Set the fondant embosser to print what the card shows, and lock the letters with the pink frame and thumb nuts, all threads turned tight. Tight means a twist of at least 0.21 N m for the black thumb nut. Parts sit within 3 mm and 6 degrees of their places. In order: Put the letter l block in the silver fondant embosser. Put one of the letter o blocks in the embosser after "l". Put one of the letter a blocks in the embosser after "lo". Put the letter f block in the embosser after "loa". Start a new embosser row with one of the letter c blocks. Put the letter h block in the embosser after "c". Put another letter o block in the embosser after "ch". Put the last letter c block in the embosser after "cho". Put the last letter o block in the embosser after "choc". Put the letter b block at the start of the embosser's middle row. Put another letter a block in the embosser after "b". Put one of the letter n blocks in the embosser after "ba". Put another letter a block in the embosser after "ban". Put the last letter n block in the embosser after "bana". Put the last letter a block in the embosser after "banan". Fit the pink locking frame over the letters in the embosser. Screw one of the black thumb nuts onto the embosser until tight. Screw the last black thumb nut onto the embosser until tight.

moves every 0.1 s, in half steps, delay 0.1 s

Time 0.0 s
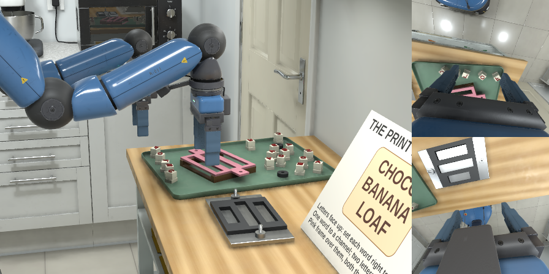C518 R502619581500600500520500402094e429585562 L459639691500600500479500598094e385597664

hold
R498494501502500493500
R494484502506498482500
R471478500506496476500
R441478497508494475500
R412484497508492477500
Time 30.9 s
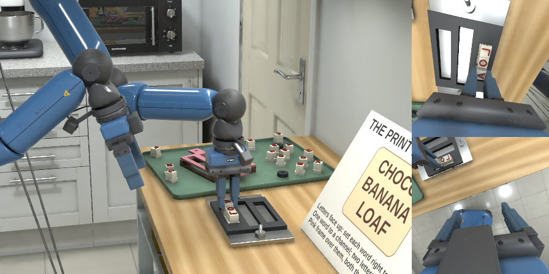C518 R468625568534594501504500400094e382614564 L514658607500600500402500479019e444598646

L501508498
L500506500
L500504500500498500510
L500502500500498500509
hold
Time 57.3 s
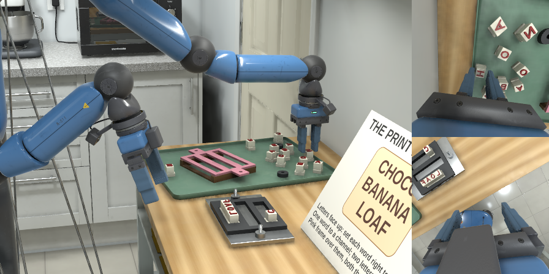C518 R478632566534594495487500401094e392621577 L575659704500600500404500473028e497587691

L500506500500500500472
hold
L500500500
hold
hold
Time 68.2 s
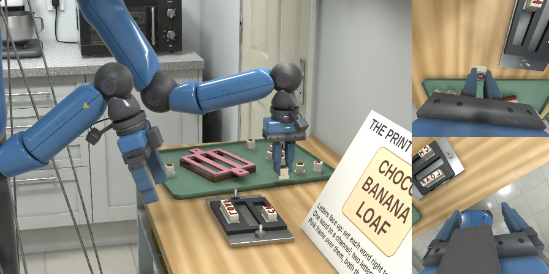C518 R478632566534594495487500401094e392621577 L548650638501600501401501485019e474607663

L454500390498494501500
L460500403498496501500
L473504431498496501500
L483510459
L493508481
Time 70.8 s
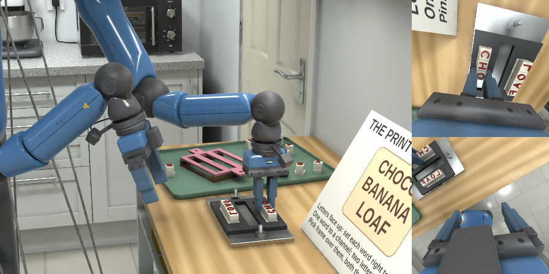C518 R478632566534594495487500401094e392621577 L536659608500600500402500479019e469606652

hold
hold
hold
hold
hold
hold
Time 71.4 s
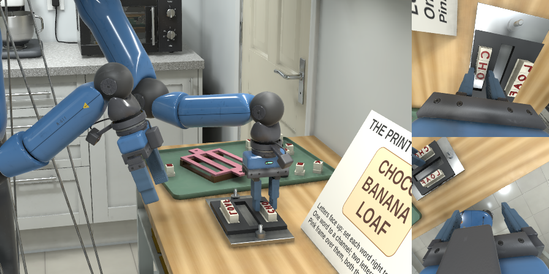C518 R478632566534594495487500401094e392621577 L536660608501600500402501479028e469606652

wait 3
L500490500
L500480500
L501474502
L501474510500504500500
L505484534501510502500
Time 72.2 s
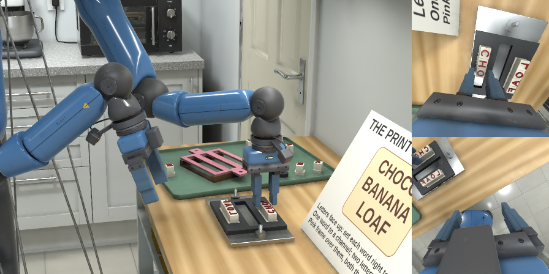C518 R478632566534594495487500401094e392621577 L536656608501600500402501479028e469606652

L510496561501518502500
L517500595500530500500
L520500621500538500500
L520500636502540499500
L521500639502542499500
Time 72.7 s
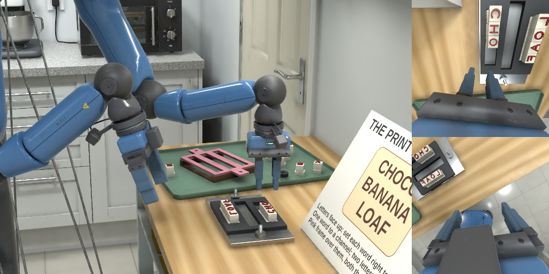C518 R478632565534594495487500401094e392621577 L539654628500600499400500501028e467610661

L523498639500544500500
L523498639500544500500
L523500639502544499500
L523500639502542499500
L523500641502542499500
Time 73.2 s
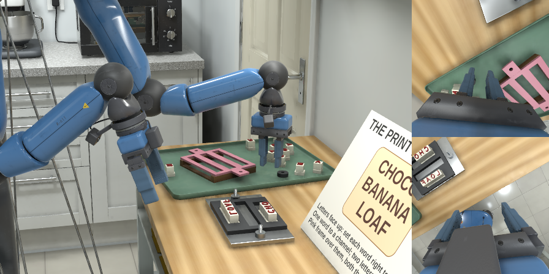C518 R478632565534594495487500401094e392621577 L545654666500600499409501541028e467612675

L523500641502544499500
L525498640502544499500
L525498638502544501500
L525498640502544499500
L523498639502542499500
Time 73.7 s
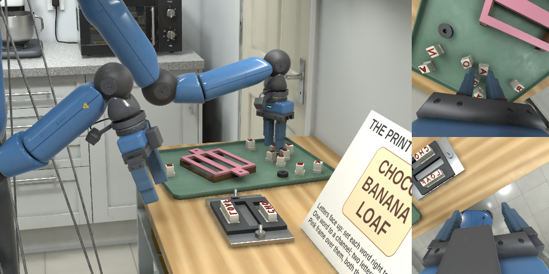C518 R478632566534594495487500401094e392621577 L551654705500600499433500574028e474607689

L521498633502540499500
L522500620502538499500
L516504591502528499500
L512508559502518499500
L507506527502510499500
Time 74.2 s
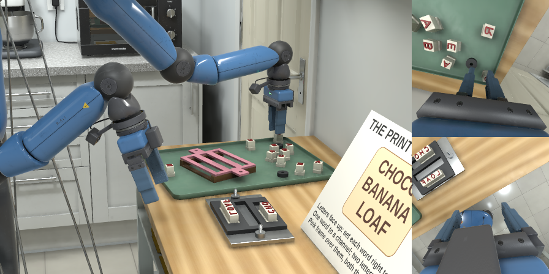C518 R478632566534594495487500401094e392621577 L557655738500600499463500593028e484596705

L502502508
hold
hold
hold
L501504504500498500500
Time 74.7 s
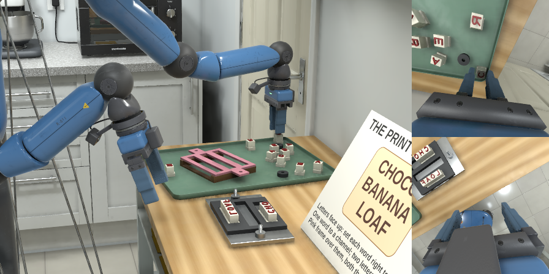C518 R478632565534594495487500401094e392621577 L557656742500600500467500594028e485594707

L502508506500494500500
L499512504
L500516500
L499520498
L500518500
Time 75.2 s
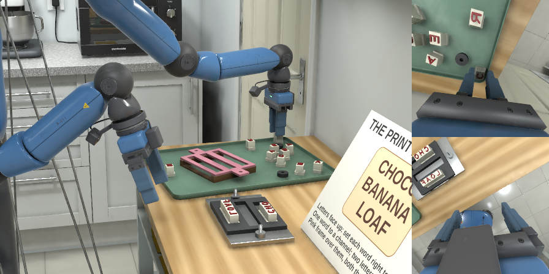C518 R478632566534594495487500401094e392621577 L557659743500600500464500593028e486594708

L500512500
L500504500499500498472
hold
L498500501500500500500
hold
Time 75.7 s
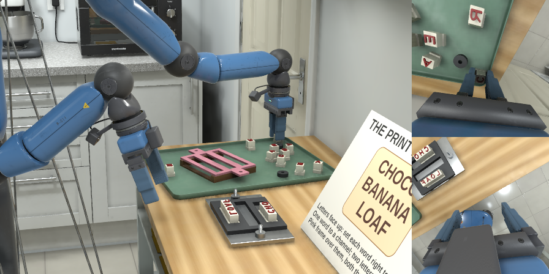C518 R478632566534594495487500401094e392621577 L558661743500600500464500593020e486594708

L500498500
L500492500
L500480500
L499462498
L499448496
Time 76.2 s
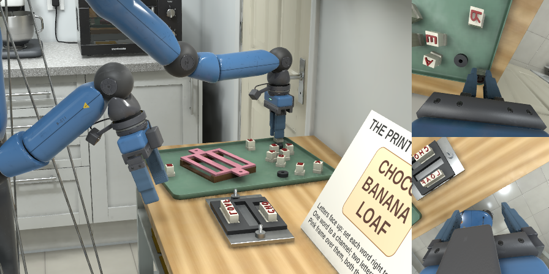C518 R478632566534594495487500401094e392621577 L558659743500600500464500593019e486594708

L496454486500506500500
L494472471500512500500
L490488439501524502500
L484496409501534502500
L480500387500542500500
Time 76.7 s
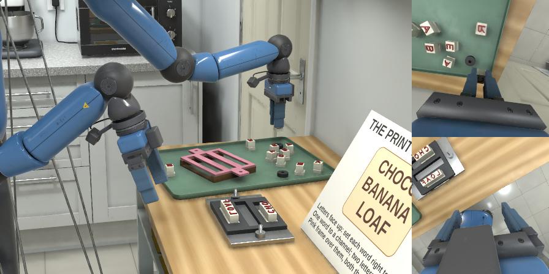C518 R478632566534594495487500401094e392621577 L556650735500600500474500597019e483598703

L477500376498548501500
L476500372498550501500
L476500372500548500500
L476502372501548502500
L478502373499550502500
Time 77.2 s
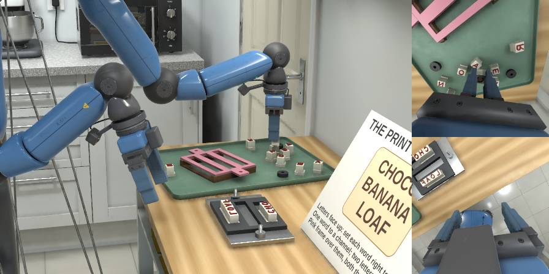C518 R478632565534594495487500401094e392621577 L550650702501600501518499598019e473608687

L478500371498550501500
L478500371498550501500
L476500372498550501500
L478500371498548501500
L478500373500548500500
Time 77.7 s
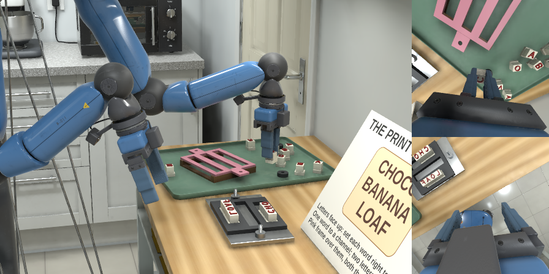C518 R478632566534594495487500401094e392621577 L544650667500600500561500579019e467612675

L478500371500548500500
L476500372498548501500
L477500374498548501500
L481498383498546501500
L483500397498540501500
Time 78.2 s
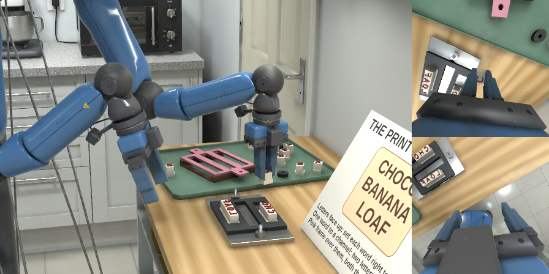C518 R478632566534594495487500401094e392621577 L537650631500600501590500544019e466610662

L489504426500528500500
L492508456500518500500
L497506480
hold
hold
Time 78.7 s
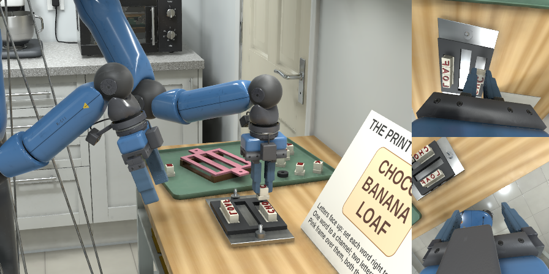C518 R478632565534594495487500401094e392621577 L535652614500600501598500521019e468608655

hold
hold
hold
L498504501
L498508501
L498510501499500498500
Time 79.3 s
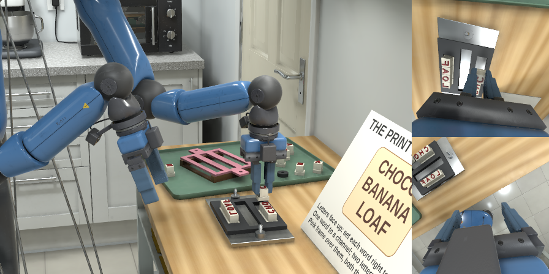C518 R478632565534594495487500401094e392621577 L534652614500600500598500521019e467608655

L498510501
L500510500
L500510500
L500510500
L500510500
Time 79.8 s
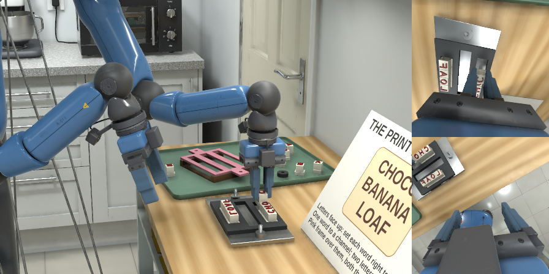C518 R478632566534594495487500401094e392621577 L534655614501600500598499521019e466608655

L500510500
L500510500
L500510500
L500510500
L500508500
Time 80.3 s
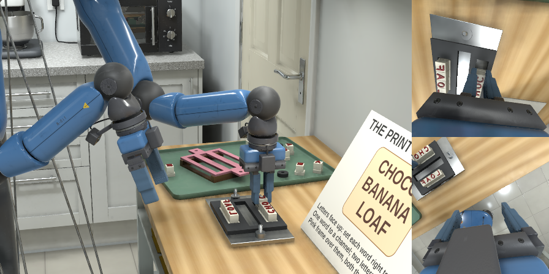C518 R478632566534594495487500401094e392621577 L534658614501600500598499521019e466609655

L500506500
L499504498500500500510
L499502498500500500509
hold
hold
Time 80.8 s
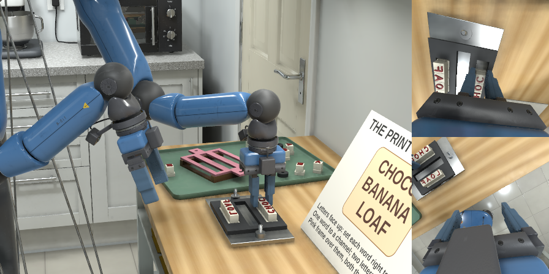C518 R478632566534594495487500401094e392621577 L534660613501600500598499521029e466609655

hold
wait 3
L500490500
L500480500500500500497
L501474502500502500500
L503474510
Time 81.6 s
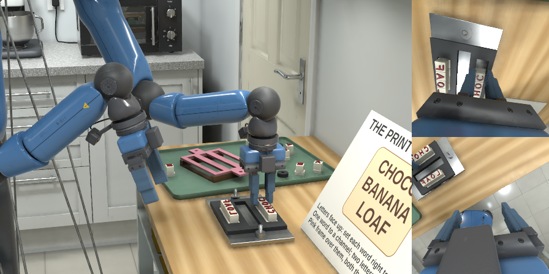C518 R478632566534594495487500401094e392621577 L534658613501600500598499521025e466609655

L508484531500506500500
L513494557500510500500
L521500587501514502500
L528500611501518502500
L531500622500522500500
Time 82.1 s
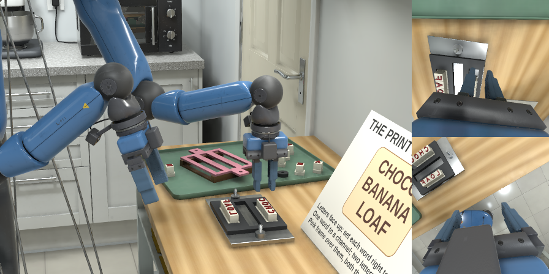C518 R478632565534594495487500401094e392621577 L537654625500600500599500514025e467610660

L532500626500522500500
L532500628502522499500
L532498626502522499500
L532498626500522500500
L534500626500522500500
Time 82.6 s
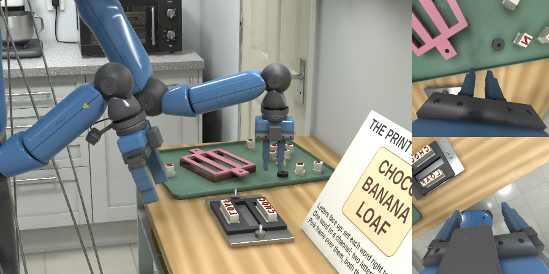C518 R478632566534594495487500401094e392621577 L546654660500600500600500493025e469611673

L532500620502520499500
L527500609502518499500
L520504582502514499500
L514508552502510499500
L507508525502506499500
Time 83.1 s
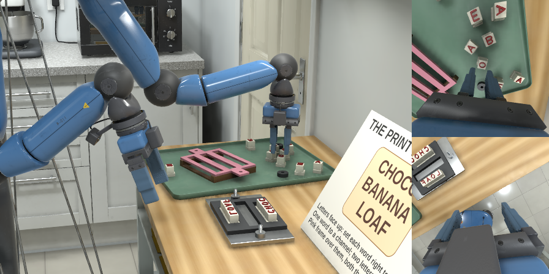C518 R478632566534594495487500401094e392621577 L554655690500600499597500475025e475607683

hold
L500500500
hold
hold
L502510501
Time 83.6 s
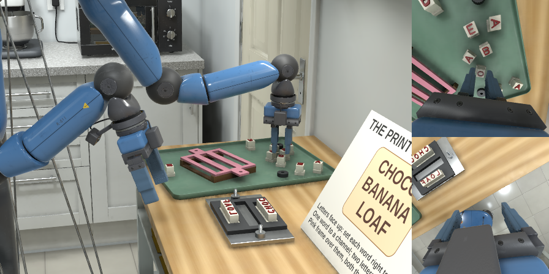C518 R478632565534594495487500401094e392621577 L555656694500600500596500473025e476607685

L502520501
L502522501
L500522500
L500514500
L500508500500500500475
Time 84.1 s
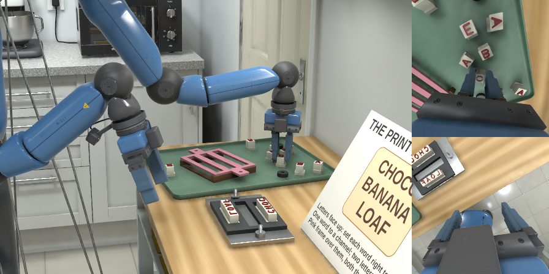C518 R478632566534594495487500401094e392621577 L555661694500600500596500473025e476607685

L500502500
hold
hold
hold
hold
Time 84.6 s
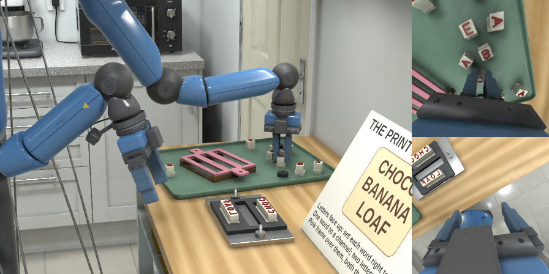C518 R478632566534594495487500401094e392621577 L555661694500600500596500473019e476607685

hold
L500492500
L498480501
L498460501
L499446496
L496454485500498500500
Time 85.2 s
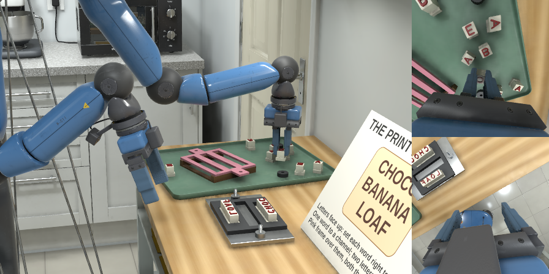C518 R478632566534594495487500401094e392621577 L555655694500600500596500473019e476607685

L489472468500494500500
L481488437500488500500
L473496408500482500500
L465500385500478500500
L462500374498476501500
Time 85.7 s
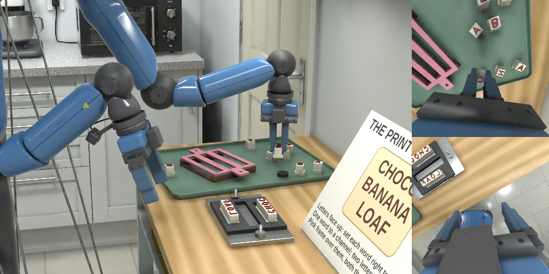C518 R478632566534594495487500401094e392621577 L550650677501600501599499483019e473609679

L461500370498476501500
L461500370498476501500
L461502370498474501500
L463500369498474501500
L465500379499478502500
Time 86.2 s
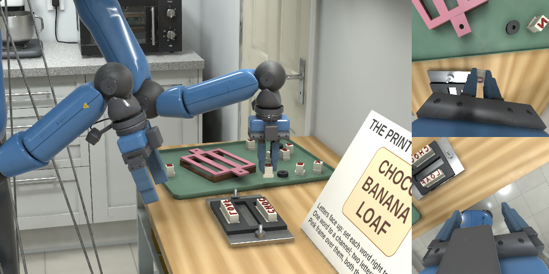C518 R478632566534594495487500401094e392621577 L540650641501600500600499507019e466611667

L469500392498480501500
L477504423500486500500
L486508454500492500500
L495506481498496501500
hold
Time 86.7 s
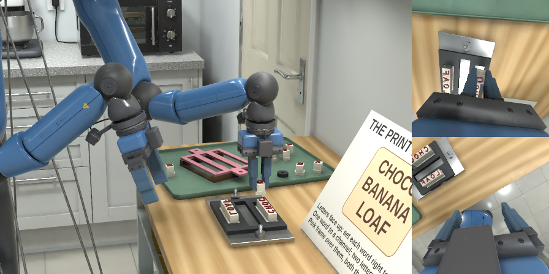C518 R478632565534594495487500401094e392621577 L533651620500600501598500521019e465610658

L500500500
hold
hold
hold
L500502500
L500506500
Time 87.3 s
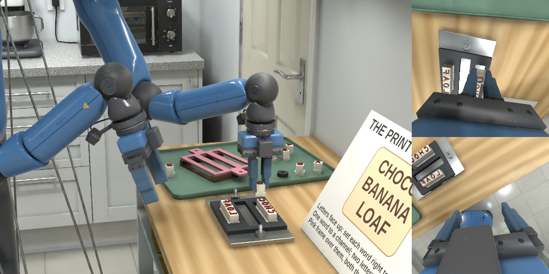C518 R478632565534594495487500401094e392621577 L533652619500600500598500521019e465610658

L500508500
L500510500
L499510498
L499510498
L499510498
